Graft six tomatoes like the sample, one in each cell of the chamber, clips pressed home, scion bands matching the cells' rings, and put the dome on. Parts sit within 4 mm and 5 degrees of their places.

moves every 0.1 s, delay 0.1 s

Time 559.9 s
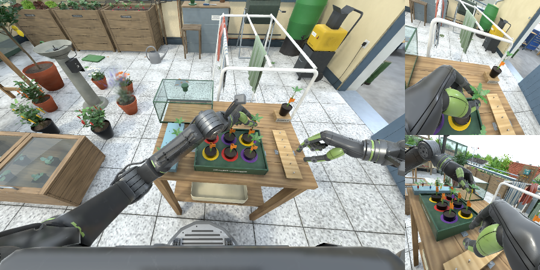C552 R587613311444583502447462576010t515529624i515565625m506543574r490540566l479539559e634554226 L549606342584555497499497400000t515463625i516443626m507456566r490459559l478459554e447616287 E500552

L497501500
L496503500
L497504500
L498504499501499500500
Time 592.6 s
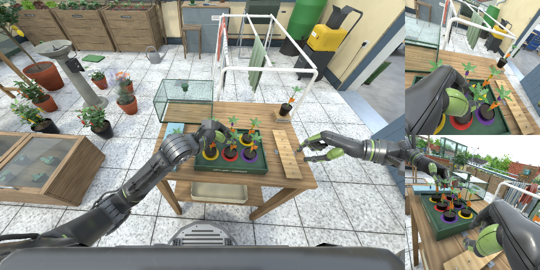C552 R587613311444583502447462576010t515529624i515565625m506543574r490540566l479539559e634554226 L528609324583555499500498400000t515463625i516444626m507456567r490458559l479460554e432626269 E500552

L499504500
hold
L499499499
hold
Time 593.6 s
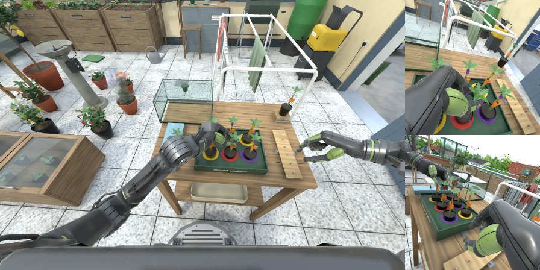C552 R587613311444583502447462576010t515529624i515565625m506543574r490540566l479539559e634554226 L528611324583555499500498400000t515463625i516443626m507456567r490458559l479460554e431627268 E500552

Lt500509499i499491499m500500502r500501502l500500501
Lt500507499m500500504r500500502l500500502
Lt500504499i500496499m500500505r500500502
Li500499500m499500505r500500502
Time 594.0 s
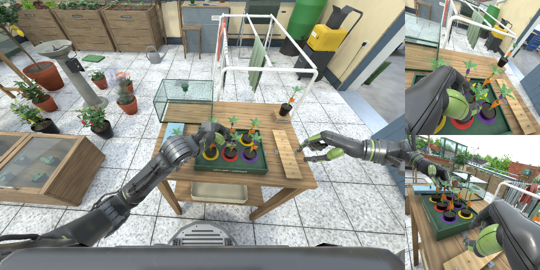C552 R587613311444583502447462576010t515529624i515565625m506543574r490540566l479539559e634554226 L528611324583555499500498400010t515471625i515436625m507456569r490458561l479460555e431627268 E500552

L494499500i500501500l500500502
L484499500r499500502
L476495499m500500501r499500502
L475486499m500500501l500500502
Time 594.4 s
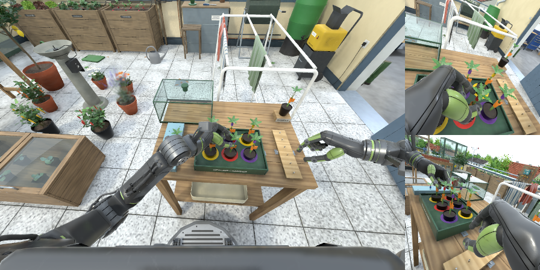C552 R587613311444583502447462576010t515529624i515565625m506543574r490540566l479539559e633554226 L525611324583555499500498400011t515471624i515435625m506456573r490458563l478460557e428627267 E500552

L480475501r500500502
L486465502r500501501
L481470507l501501501e488484520
L467489514500501501500r500501501e471485505
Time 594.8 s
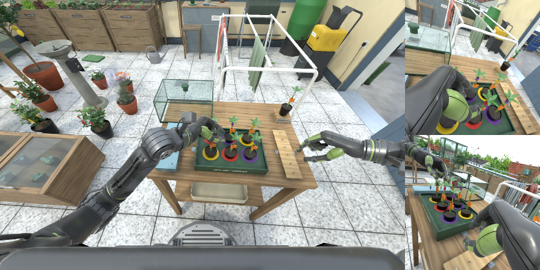C552 R587613311444583502447462576010t515529624i515565625m506543574r490540566l479539559e634554227 L517601325583555499500498400011t515471624i515435625m506457574r490458565l478460559e424623271 E500552

L455506518e461489489
L451514519e460491481
L452516519501500500500e462489480
L454517519
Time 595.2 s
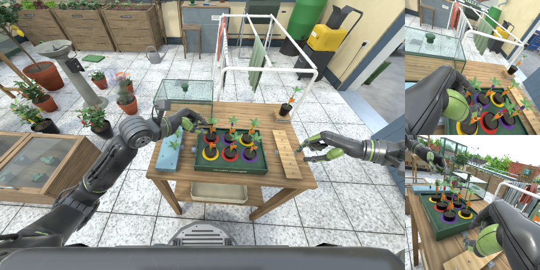C552 R587613311444583502447462576010t515529624i515565625m506543574r490540566l479539559e634554226 L500601332583556498499498400011t515471624i515435625m506457574r490460566l479461559e409618269 E500552

L454517519501500501500
L453517519
L453518519
L455521519
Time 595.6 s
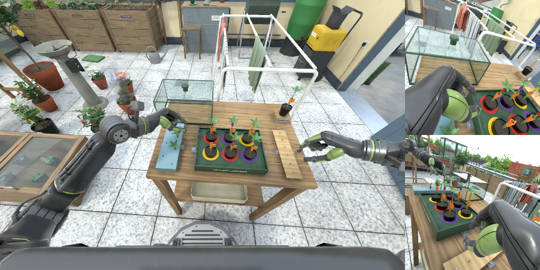C552 R587613311444582502447462576010t515529624i515565625m506543574r490540566l479539559e634554227 L480609340582557499499499400011t515471624i515435625m506457574r490460566l479461559e395612261 E500552

L462528515
L474539510500500501500
L486540505
L495533501
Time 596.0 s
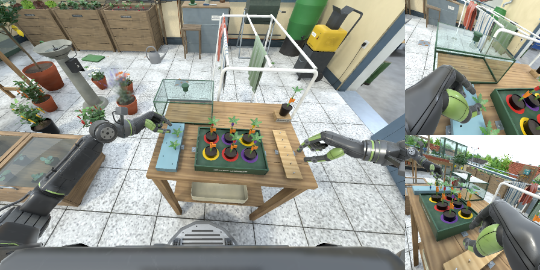C552 R587613311444583502447462576010t515529624i515565625m506543574r490540566l479539559e634554227 L465622347582557499499499400011t515471624i515435625m506457574r490460566l479461559e391609257 E500552

L499520499
L500508499
hold
hold
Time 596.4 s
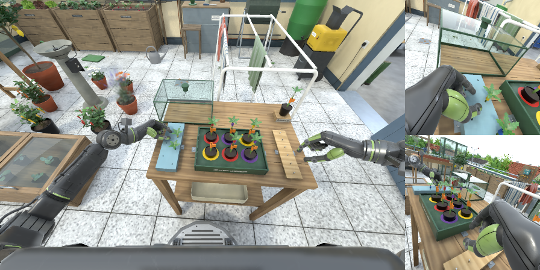C552 R587613311444583502447462576010t515529624i515565625m506543574r490540566l479539559e634554227 L464632348582557499499499400011t515471624i515435625m506457574r490460566l479461559e392612255 E500552

hold
hold
L506500499
L512500498501499500500
L514500498
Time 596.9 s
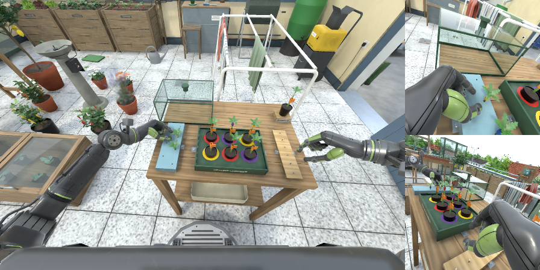C552 R587613311444583502447462576010t515529624i515565625m506543574r490540566l479539559e634554227 L466632347582557499499499400011t515471624i515435625m506457574r490460566l479461559e393612255 E500552

L513500499
L513499499
L511499499
hold
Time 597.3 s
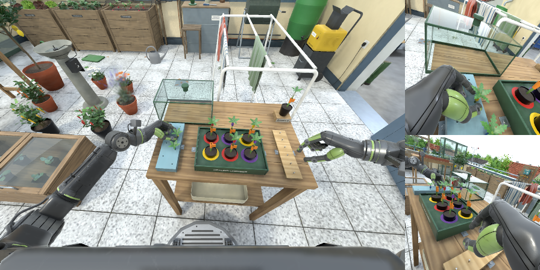C552 R587613311444583502447462576010t515529624i515565625m506543574r490540566l479539559e634554227 L471632347582557500500500400011t515471624i515435625m506457574r490460566l479461559e396615256 E500552

L501499500
hold
hold
L499499499t500496500i500504500
hold
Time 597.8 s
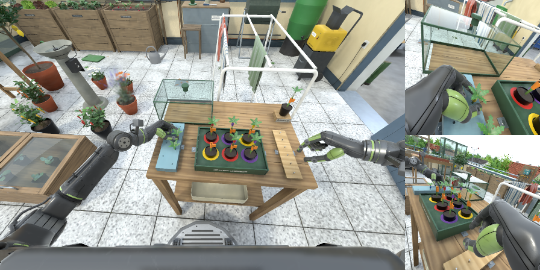C552 R587613311444583502447462576010t515529624i515565625m506543574r490540566l479539559e634554227 L472632347582557500500500400011t515471624i515436625m506457574r490460566l479461559e397615256 E500552

Li500504500
Lt500497500i501504500
Lt500497500i501504500
Lt500497500i501504500
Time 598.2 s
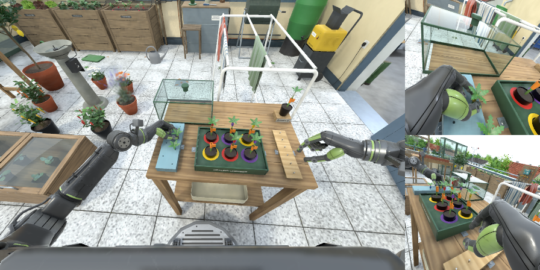C552 R587613311444583502447462576010t515529624i515565625m506543574r490540566l479539559e634554227 L472632347582557500500500400004t515467624i516441625m506456574r490460566l479461559e396615256 E500552

Lt500497500i500504500
Lt500496500i500504500
Lt500499500i500501500
Lt500495498i501505498m500500498r500500499l500500499
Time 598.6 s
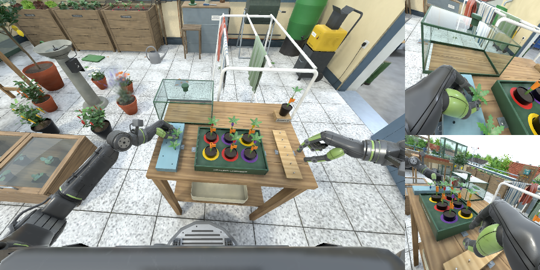C552 R587613311444583502447462576010t515529624i515565625m506543574r490540566l479539559e634554227 L472632347582557500500500400000t515465625i516444626m506456574r490460566l479461559e396615256 E500552

L499498499m500500497r500500497l500500497
L499490499t500493498i501507498
L499481499m500500497r500500497
L500477500m500500497r500500497l501499498
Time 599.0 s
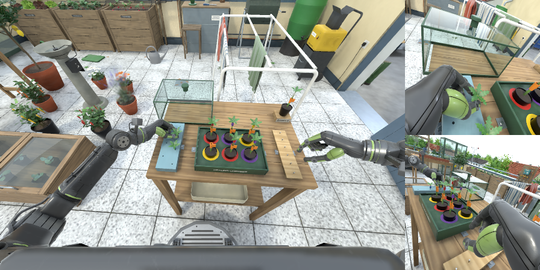C552 R587613311444583502447462576010t515529624i515565625m506543574r490540566l479539559e634554227 L472629347582557500500500400000t515464624i516445625m506456571r490460563l478461557e396615257 E500552

L500477500m500500497l501499498
L500476499
L501475497m500500497r500499498l500499498
L510472492500500499500
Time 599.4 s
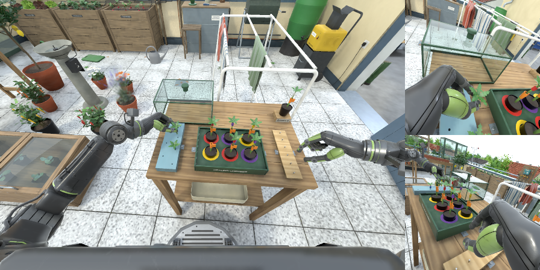C552 R587613311444583502447462576010t515529624i515565625m506543574r490540566l479539559e634554227 L473620347582557500500500400000t515464624i516445626m506456568r490460561l479460555e395612259 E500552

L521471486
L532478480
L538487476499501499500
L541492474499501498500
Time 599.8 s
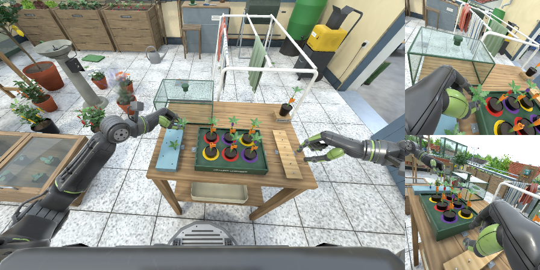C552 R587613311444583502447462576010t515529624i515565625m506543574r490540566l479539559e634554227 L483610341582557500500499400000t515464624i516445626m506456566r490459559l478459553e397613262 E500552

L541493474
L540494474500500499500
L538494476500500499500
L530495481
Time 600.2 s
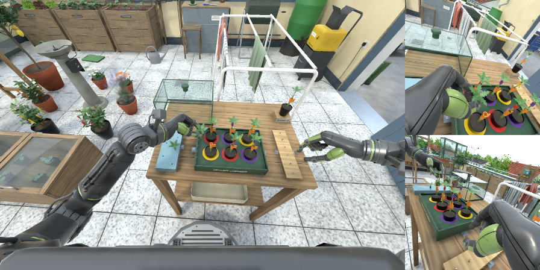C552 R587613311444583502447462576010t515529624i515565625m506543574r490540566l479539559e634554227 L501607330583555499500499400000t515464624i516445626m506456566r490459559l478459553e408620264 E500552

L520496486499500499500
L509498493
hold
hold
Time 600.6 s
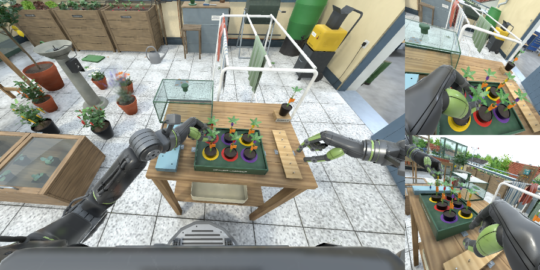C552 R587613311444583502447462576010t515529624i515565625m506543574r490540566l479539559e634554227 L508606325584555499500498400000t515464624i516445626m506456566r490459559l478459553e416624265 E500552

L498502500501501500500
L498504501
L498505500
L498504500
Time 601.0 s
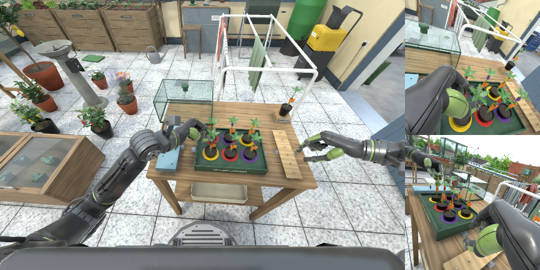C552 R587613311444583502447462576010t515529624i515565625m506543574r490540566l479539559e634554227 L508607326584555498499499400000t515464624i516445626m506456566r490459559l478459553e416624264 E500552

L499504500
L499505499500500501500
L499506499
L499506500t502494498
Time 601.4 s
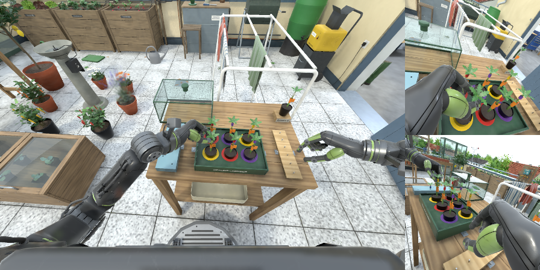C552 R587613311444583502447462576010t515529624i515565625m506543574r490540566l479539559e634554227 L508609326583555498499498400000t515464624i516445626m506456566r490459559l478459553e415624263 E500552

L499504500
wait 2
L499499499
Lt500495499i500504499
Lt500498500i500501500
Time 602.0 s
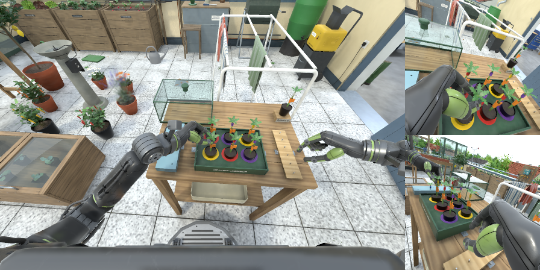C552 R587613311444583502447462576010t515529624i515565625m506543574r490540566l479539559e634554227 L508611326583555498499498400000t516465624i516445626m506456566r490459559l478459553e415624262 E500552

Lt500501500i500499500
Lt500503500i500497500
Lt500505500i499495500
Lt500507500i499491500m500501503r500500502l500500502
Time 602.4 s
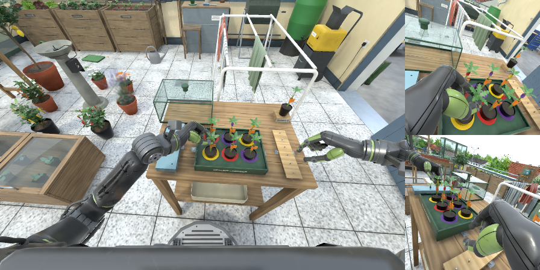C552 R587613311444583502447462576010t515529624i515565625m506543574r490540566l479539559e634554227 L508611326583555498499498400003t516467624i516443626m506456566r490459559l478459553e415624262 E500552

Lt500504500i499493500m500502504r500501505
Lt500501500m500502504l501502503
Lm500501503r500501504l501502503
Lm500500502r500500502
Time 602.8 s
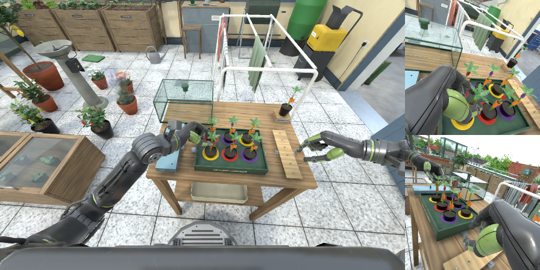C552 R587613311444583502447462576010t515529624i515565625m506543574r490540566l479539559e634554227 L508611326583555498499498400010t515471624i515436626m506458571r490460564l479461557e415625262 E500552

L497499499m500500502r500500502l500500502
L489499500m500499502l500500502
L481499501
L475497506500500502500
L474495513501500505500m500499501
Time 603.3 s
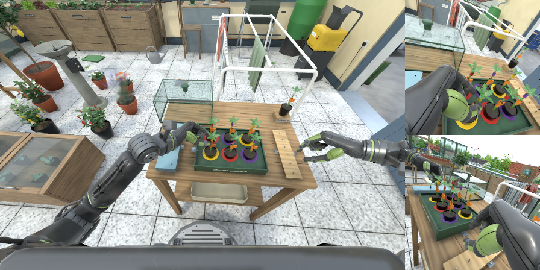C552 R587613311444583502447462576010t515529624i515565625m506543574r490540566l479539559e634554227 L504611326583555498499498400010t516471624i515435626m506458573r490460566l479461559e411623261 E500552

L479490527501500510500m500499501
L486487538501501515500
L491485544501501517500
L492486543501501517500
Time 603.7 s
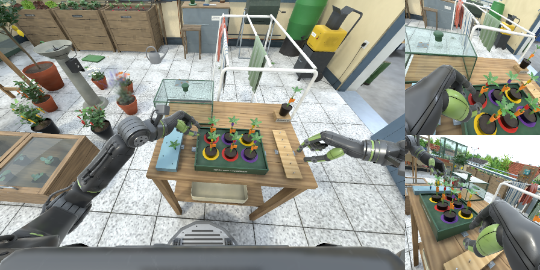C552 R587613311444583502447462576010t515529624i515565625m506543574r490540566l479539559e634554227 L496608337575567499499500400010t515471624i515435626m506457574r490460566l479461559e407616271 E500552

L490485542502500518500
L490485541502500518500
L490486541502500517500
L491486541502501517500
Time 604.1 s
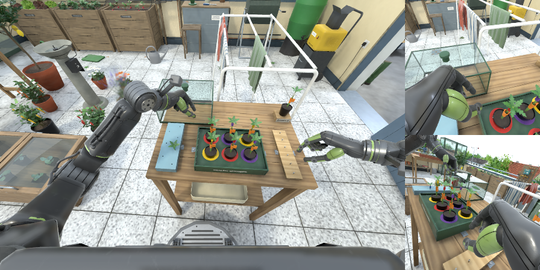C552 R587613311444583502447462576010t515529624i515565625m506543574r490540566l479539559e634554226 L491603355555584499497501400010t515471624i515435626m506457574r490460566l479461559e412603289 E500552

L491486541502501518500
L492486541502500518500
L492487541502500517500
L491487542502500517500
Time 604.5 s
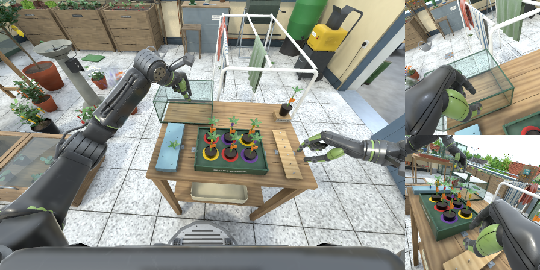C552 R587613311444583502447462576010t515529624i515565625m506543574r490540566l479539559e634554226 L487598374531595500495502400010t515471624i515435626m506457574r490460566l479461559e420588302 E500552

L491487541502500517500
L491488539502501516500
L493497528502501512500
L496507516502500507500
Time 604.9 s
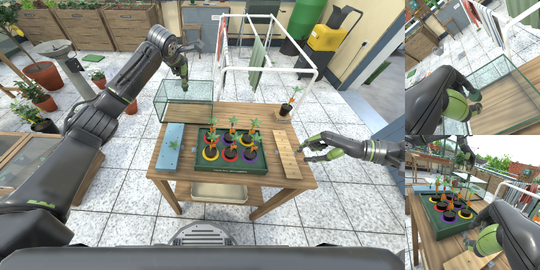C552 R587613311444583502447462576010t515529624i515565625m506543574r490540566l479539559e634554226 L482594392507600502493502400010t516471624i515435626m506457574r490460566l479461559e432573310 E500552

L498508506
L498502501
hold
hold
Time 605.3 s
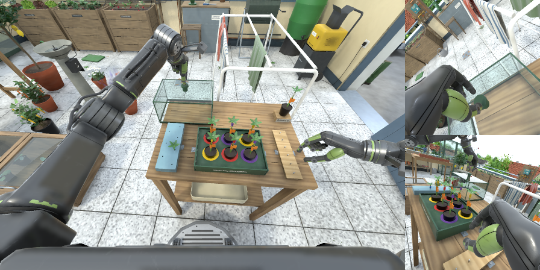C552 R587613311444583502447462576010t515529624i515565625m506543574r490540566l479539559e634554226 L481596396500600503493503400010t516471624i515435626m506457574r490460566l479461559e436571311 E500552

L500499499500500500500
hold
Lt499501500i500499500m500500501
Lt499510502i500488502m499499512
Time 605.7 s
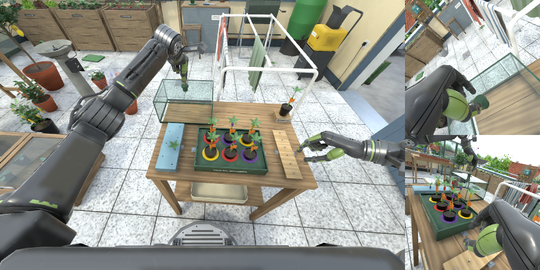C552 R587613311444583502447462576010t515529624i515565625m506543574r490540566l479539559e634554226 L481596396500600503493503400010t515471624i515435626m506457574r490460566l479461559e436571311 E500552

Lt499524502i501475502m498488533
Lt500535499i504467499m498461547
Lt501533497i506473497m499441538
Li506482497m501453519
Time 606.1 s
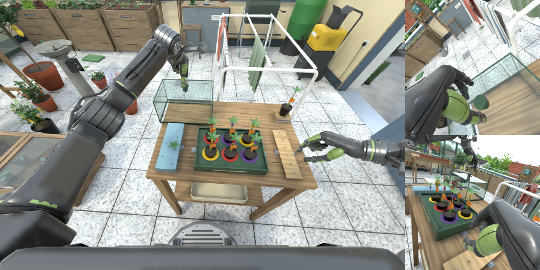C552 R587613311444583502447462576010t515529624i515565625m506543574r490540566l479539559e634554226 L481596396500600503493503400061t515497626i517407627m504436616r490460566l479461559e436571311 E500552

Li505491498m502470503
Lt500503499
Lm501494500
hold
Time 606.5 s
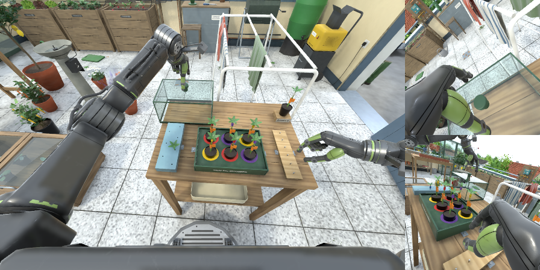C552 R587613311444583502447462576010t515529624i515565625m506543574r490540566l479539559e634554226 L481596396500600503493503400097t515512623i523394624m506395625r490460566l479461559e436571311 E500552

hold
L498504499t500488502i500507501m500507500
L497508498t500483502i500512501m500512500
L497510498t500484501i500514501m500511500
L497508499t500489500i500512500m500512500
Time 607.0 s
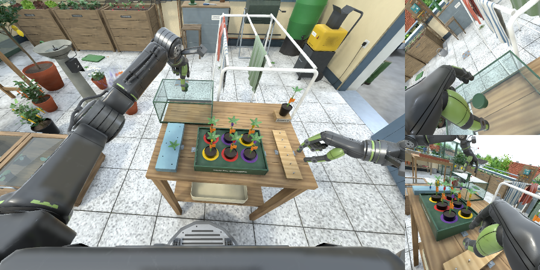C552 R587613311444583502447462576010t515529624i515565625m506543574r490540566l479539559e634554226 L481598396500600503493503400083t515500625i523403625m506402625r490460566l479461559e436572310 E500552

L498508499t499490500i500512500m500512500
L498508499i500511500m500512500
L499507499t500493500i500501500m500501500
L499507499t501480498i500506500m500506499r500500498l500500499
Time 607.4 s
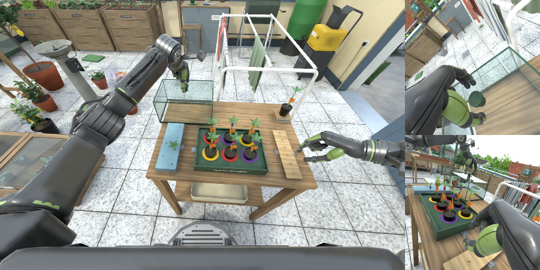C552 R587613311444583502447462576010t515529624i515565625m506543574r490540566l479539559e634554226 L480602396500600503493503400057t515489625i523418626m506416626r490460566l479461559e435575310 E500552

L499507498t501496500i500503500m500503500r500500499l501500500
L499507498t501485497i499512499m500513498r500500498l500500498e498500500
Lt500510500i501500500m500502500r500500501l500500501e499499500
Li500498500m500499500l500500501
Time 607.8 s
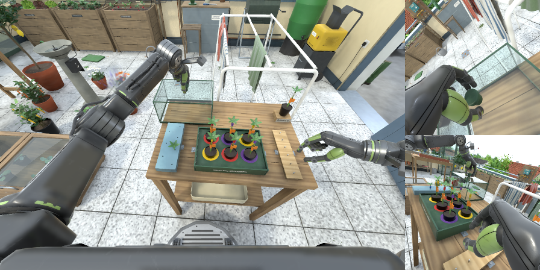C552 R587613311444583502447462576010t515529624i515565625m506543574r490540566l479539559e634554226 L481606396500600503493503400038t516476623i523424625m506423625r490460565l479461558e434576309 E500552

Lt499511501i501495500
L499499499
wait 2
Lt500494500i500505500m500505500
hold
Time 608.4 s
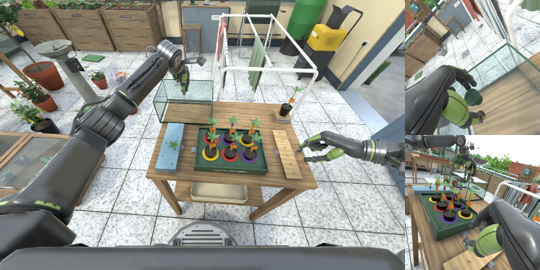C552 R587613311444583502447462576010t515529624i515565625m506543574r490540566l479539559e634554226 L480606396500600503493503400052t515487624i524420625m506420625r490460566l479461560e434576309 E500552

Li500505500
Lt500496500i500505500m500504500
Lt500496500i500505500m500504500
Li500505500m500504500
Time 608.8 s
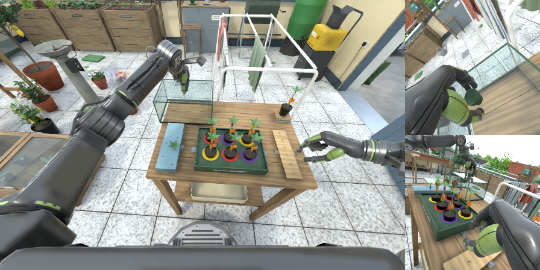C552 R587613311444583502447462576010t515529624i515565625m506543574r490540566l479539559e634554226 L480606396500600503493503400041t515481624i524426625m506425625r490460566l479461560e434576309 E500552

Lt500496500i500505500m500504500
Lt500496500i500504500m500504500
Li500504500m500504500
Lt500496500i500505500m500504500
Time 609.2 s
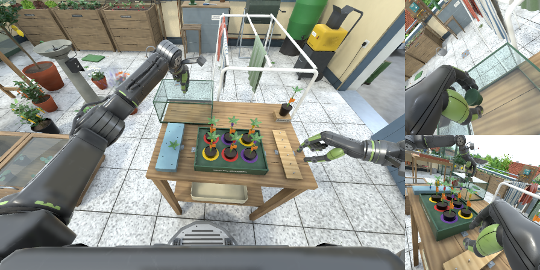C552 R587613311444583502447462576010t515529624i515565625m506543574r490540566l479539559e634554226 L480606396500600503493503400031t515476624i524432625m506430625r490460566l479461560e434576309 E500552

Lt500496500m500504500
Lt500496500i500505500m500504500
Lt500496500i500505500m500504500
Lt500501500i499500500m500504500
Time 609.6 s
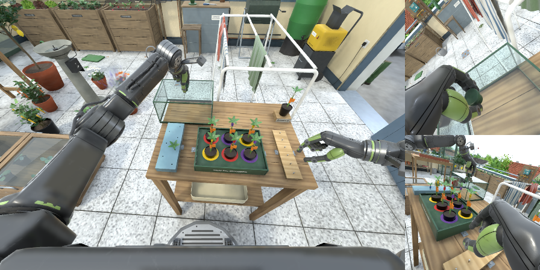C552 R587613311444583502447462576010t515529624i515565625m506543574r490540566l479539559e634554226 L480605396500600503493503400022t515473624i524436625m506435625r490460566l479461560e434576309 E500552

Li499499500m500504501
Lm500505500
Lt500495499i500504499m500500499
Lt501489498i500506499m500502498r500500498l500500498
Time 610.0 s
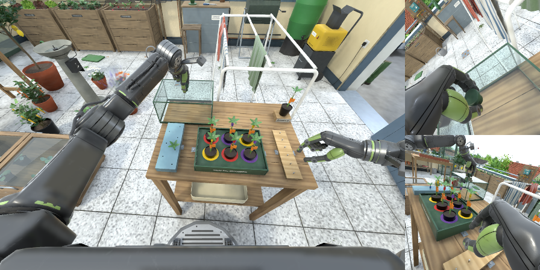C552 R587613311444583502447462576010t515529624i515565625m506543574r490540566l479539559e634554226 L480605396500600503493503400022t515474625i523436626m506439626r490460566l479461560e434576309 E500552

Lr500500497l501500497
Lt500489498i499505499m500503499
L499494499i499506498r500500497l501499497
L499486499m500504498r500500497
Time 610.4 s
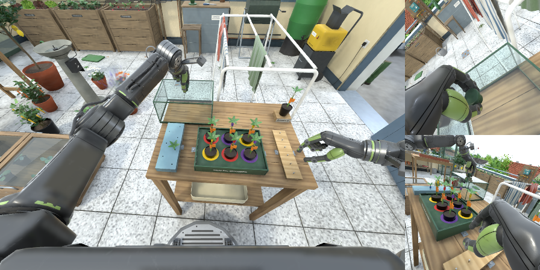C552 R587613311444583502447462576010t515529624i515565625m506543574r490540566l479539559e634554226 L480606396500600503493503400019t515471624i524437626m506438625r490460563l479461557e434576309 E500552

L500473499t501490497i499507498l501500498
L500463498t502488497i499508498m500505498r500500497l500500498
L499455498t502487496m500506498l500500498
L499452498t502486496i498509497r500499497l500500498
